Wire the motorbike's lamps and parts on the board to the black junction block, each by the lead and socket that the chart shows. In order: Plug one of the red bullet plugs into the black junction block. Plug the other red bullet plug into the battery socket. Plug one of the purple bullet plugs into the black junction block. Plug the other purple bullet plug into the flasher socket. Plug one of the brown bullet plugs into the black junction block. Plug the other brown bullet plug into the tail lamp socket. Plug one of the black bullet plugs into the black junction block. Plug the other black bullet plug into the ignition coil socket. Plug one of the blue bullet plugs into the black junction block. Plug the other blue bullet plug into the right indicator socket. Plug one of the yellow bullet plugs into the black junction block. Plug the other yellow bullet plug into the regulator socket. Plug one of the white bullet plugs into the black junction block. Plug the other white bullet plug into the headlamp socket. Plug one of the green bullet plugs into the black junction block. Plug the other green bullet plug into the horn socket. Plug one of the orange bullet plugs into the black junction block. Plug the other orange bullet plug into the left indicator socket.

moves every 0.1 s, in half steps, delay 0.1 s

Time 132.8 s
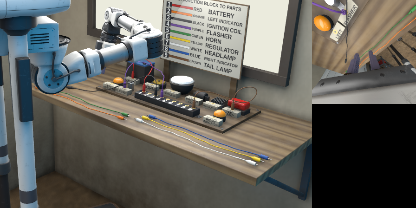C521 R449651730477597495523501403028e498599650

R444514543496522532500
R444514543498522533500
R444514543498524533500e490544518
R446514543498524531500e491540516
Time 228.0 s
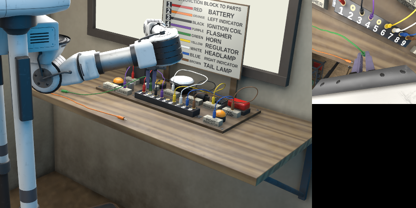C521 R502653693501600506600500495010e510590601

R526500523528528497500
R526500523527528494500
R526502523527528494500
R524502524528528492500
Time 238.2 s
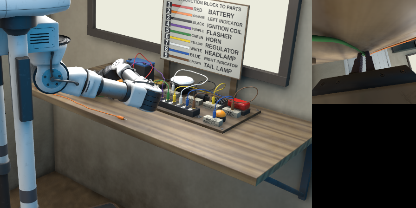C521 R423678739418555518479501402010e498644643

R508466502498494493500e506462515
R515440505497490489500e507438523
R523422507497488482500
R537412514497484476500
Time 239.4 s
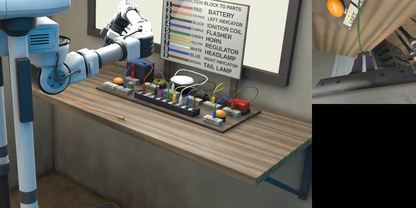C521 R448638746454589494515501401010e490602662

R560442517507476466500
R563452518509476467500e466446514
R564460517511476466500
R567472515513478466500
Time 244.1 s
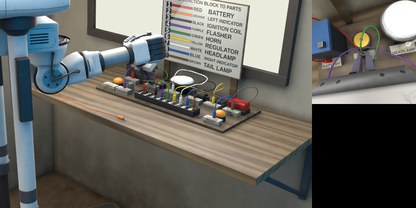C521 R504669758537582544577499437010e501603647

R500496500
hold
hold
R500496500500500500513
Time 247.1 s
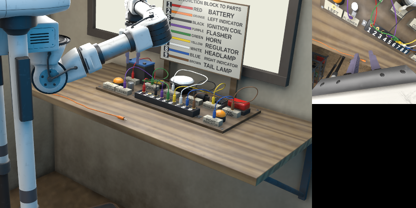C521 R482636714501600491600500507028e502583633

R473498434472472495500
R476502438473470493500e493484502
R479508441473470493500e492484504
R482514446473472491500
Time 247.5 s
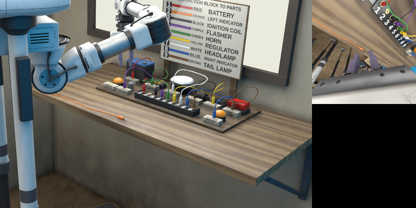C521 R477636701508596473596499527028e502581632

R487522450474472489500
R494530454477472488500
R498538460477470488500
R505548464477470486500
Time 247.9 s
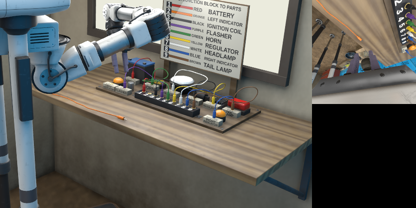C521 R474640691521589460589499546028e501580634

R510556470475472486500e491510527
R511562472478472484500e482492530
R511566472478472482500e478490535
R508570469481472481500e484508537
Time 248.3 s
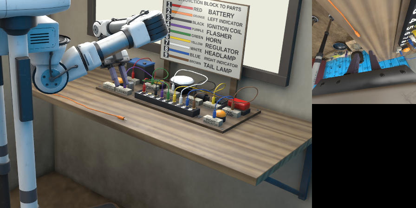C521 R475651684539578452578500563028e499581639

R504576470485474482500e490530539
R498574474488476486500e490530539
R494558479491482489500e481512538
R495536488494490492500e480494529
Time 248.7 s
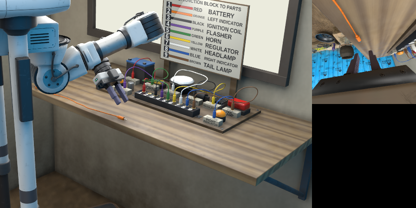C521 R476666678557567452565500576028e496585647

R497516495e486492517
Re497496503
hold
R500500500
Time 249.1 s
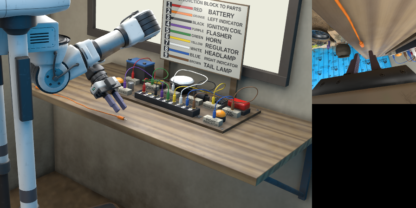C521 R475671676561563453561500579028e493584651

R500504500500500500491
R500514500
R500524500
R500528500
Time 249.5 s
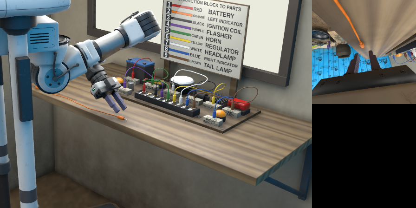C521 R475672676561563453561500579028e493585652

R500526500
R498522499
R500516500
R500510500
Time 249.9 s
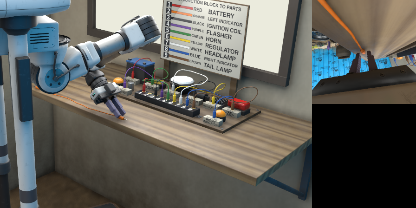C521 R475677676561563453561500579019e493589653

hold
hold
R500500500500500500481
hold
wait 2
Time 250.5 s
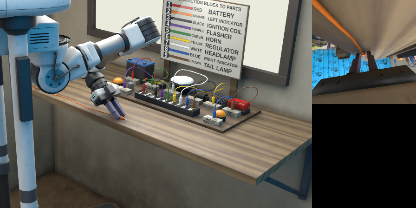C521 R475678676561563453561500579019e493590654

hold
hold
hold
hold
R500486500501504503500e501484492
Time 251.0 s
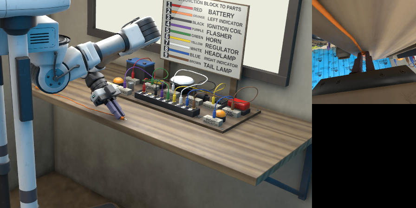C521 R475678676561563453561500579010e493590654

R501470503504508508500e505472478
R498452506509514511500e512462464
R494442511514520515500e514462456
R486446518517524518500e514468458
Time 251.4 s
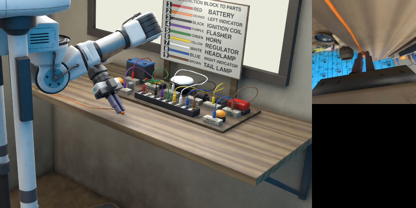C521 R475671677554569452566500575010e495586650

R479456525519528519500e509478467
R474462527520528517500
R474464529520528517500
R474466527522528516500
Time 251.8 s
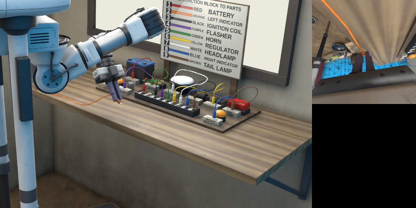C521 R471662682536581454579500561010e497580642

R478468529524528516500
R486470529525528514500
R495474530523528514500e520510464
R505478531523528512500e526526464
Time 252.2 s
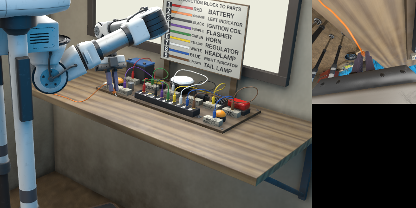C521 R467656688519591463590500544010e499579636

R514484534526528511500e525526462
R524488535527528509500
R531490535527528507500
R535492535528528505500
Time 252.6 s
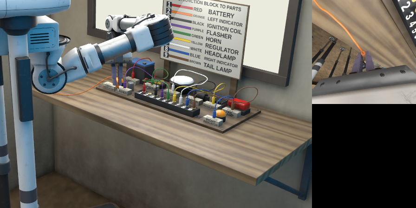C521 R471652695506597477597500525010e504583629

R537494535528528505500
R537496535528528503500
R537496535527528502500e509504465
R537496535527528500500
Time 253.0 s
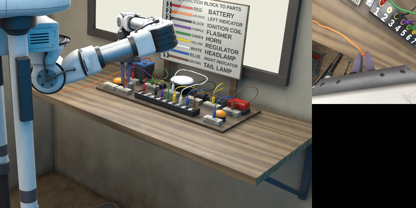C521 R478651702500600496600500506010e507585621

R537496535528528499500
R537496535528528497500
R536496533528528497500
R534496532527528494500
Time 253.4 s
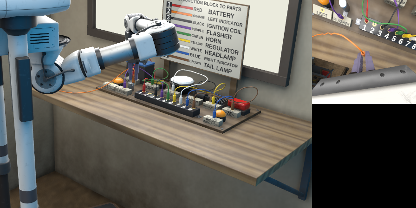C521 R486650709503599515599500486010e508586615

R533496534527528494500e502496482
R533496534528526492500
R533496534526528490500
R534498532526528490500
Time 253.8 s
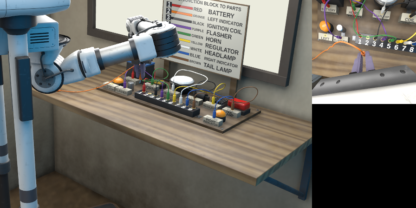C521 R492649716512594532594500467010e509586611

R531498533525528489500
R531500533525528487500e497496510
R531502535524528485500e494490517
R529512533522526484500
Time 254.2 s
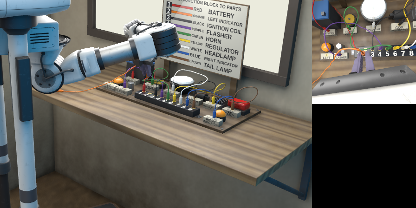C521 R499649723527585544586500448010e509586611

R526526530519524485500
R515552519513516492500
R504570506e509542518
R493558496e505528510
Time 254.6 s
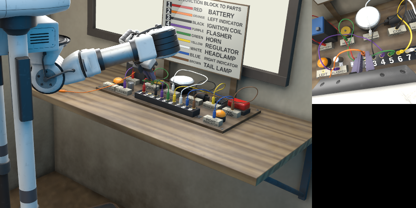C521 R503657728540578549577500437010e509589617

R486534491501500498500
R488512492
R493504496
hold
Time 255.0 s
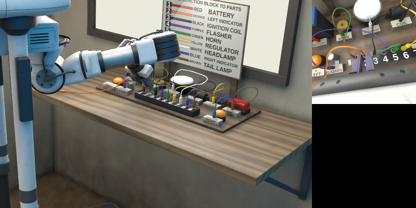C521 R501663726541577549577500437010e510593618

hold
hold
hold
hold
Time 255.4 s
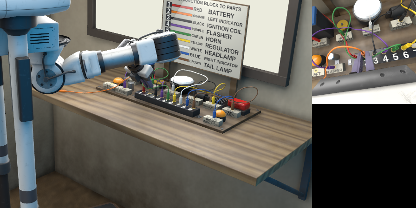C521 R501663726541577549577500437010e510593618

hold
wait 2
R500502500
hold
R500504500
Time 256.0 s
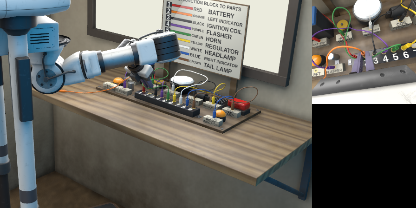C521 R501663726541577549577500437010e510593618

R500506500
R500510500
R500512500
R500514500
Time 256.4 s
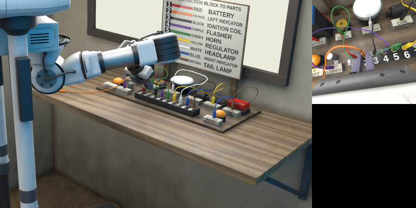C521 R501665726541577549577500437010e510594618

R500514500
R500516500500500500500
R500520500
R500518500
